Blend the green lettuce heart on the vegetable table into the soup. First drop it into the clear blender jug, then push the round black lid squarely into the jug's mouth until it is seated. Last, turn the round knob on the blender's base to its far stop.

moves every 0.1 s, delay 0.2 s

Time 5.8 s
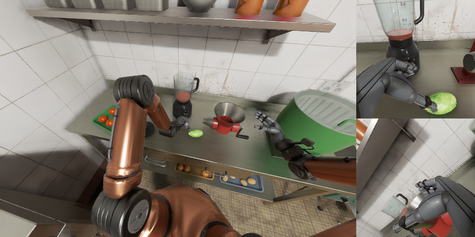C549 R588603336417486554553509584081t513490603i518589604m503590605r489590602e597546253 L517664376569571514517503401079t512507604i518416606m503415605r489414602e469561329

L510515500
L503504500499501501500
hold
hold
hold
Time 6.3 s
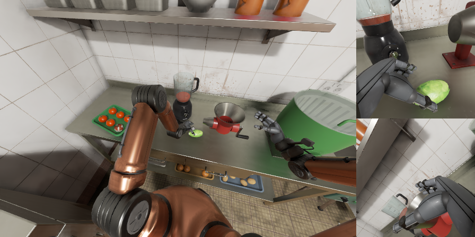C549 R588603336417486554553509584081t513490603i518589604m503590605r489590602e597546253 L525676377564577505508500400079t512507604i518416606m503415605r489414602e476570332

hold
L505511500t500495500i500502500m500505500r500505500
L511523501i500502500e515522506
L514528502i500501499m500505500r500505500e518527506
L513527502i500498499m500502500
L510523501501499499500i500497498
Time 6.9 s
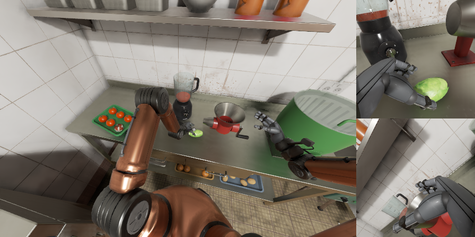C549 R588603336417486554553509584081t513490603i518589604m503590605r489590602e598546253 L528680377564577505508500400071t513503605i517419607m503418605r490418602e479575334

L508517500t500499500i500494498
L504510500t500492501i500496499m500502500
Lt500499500i500496498m500501500
L500500500t500501500i500498499m500499500
Li500498499m500499500
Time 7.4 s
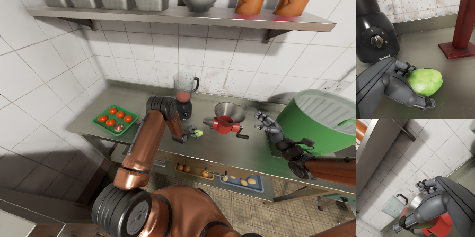C549 R588603336417486554553509584081t513490603i518589604m503590605r489590602e597546253 L533691377564576506508500400067t513500605i517420607m503420605r490420602e484585336

Lt500497500m500505500r500505500
Li500497498m500505500
Li500496498m500505500r500505500
Lt500497500i501492498m500505500r500505500
Lt500497500m500505500r500505500
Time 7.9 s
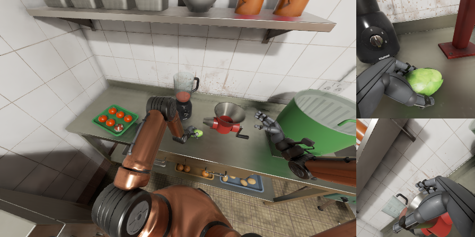C549 R588603336417486554553509584081t513490603i518589604m503590605r489590602e597546253 L533691378564576506508500400062t513497605i517421607m504425605r490424602e484585336

Lt500497500m500505500r500505500
Lt500497500i500497499m500505500r500505500
Lt500499500i499500500m500501500r500498500
Lt500494500i500503501m500501500r500496500
Lt500490499i500506501m500502499
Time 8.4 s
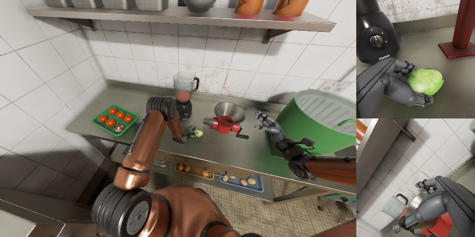C549 R588603336417486554553509584081t513490603i518589604m503590605r489590602e597546253 L533691378564576506508500400060t513494605i518413605m503430606r490431602e484585336

Lt500489499i500505501m500503499
Li500505501m500506499r500501500
Lt500492500i500504501m500509499r500502500
Lm500510499
Li500502500r500502500
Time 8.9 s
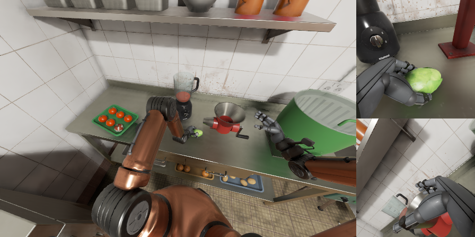C549 R588603336417486554553509584081t513490603i518589604m503590605r489590602e597546253 L533691378564576506508500400053t513490604i518420607m503428605r490427602e484585336

L500497500t500492499
L499484502t500491499m501507499
L498470504500499500500m501507499
L496461507
L495458510500499500500
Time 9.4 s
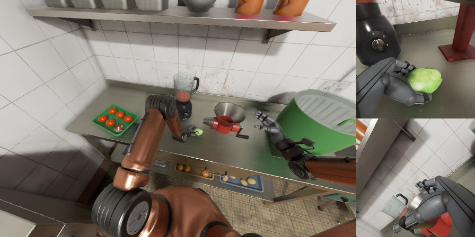C549 R588603336417486554553509584081t513490603i518589604m503590605r489590602e597546253 L533689378564576506508500400050t513490605i518423607m503430605r490430602e484583335

L493455514500498500500
L492454517
L491452520499498500500t499491499i500501500m500508499r500501500
L490451520499498500500
L492449517500498500500
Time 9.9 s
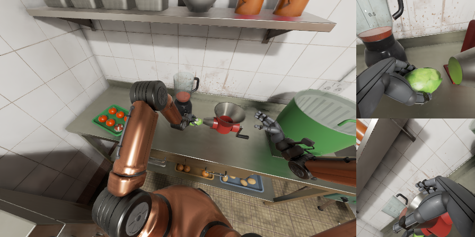C549 R588603336417486554553509584081t513490603i518589604m503590605r489590602e597546253 L529664386564576508511500401050t513489605i518423607m503430605r490430602e477565329

L494448513
L496447509
L497446507500499501500
L497446505
L498446504500499500500
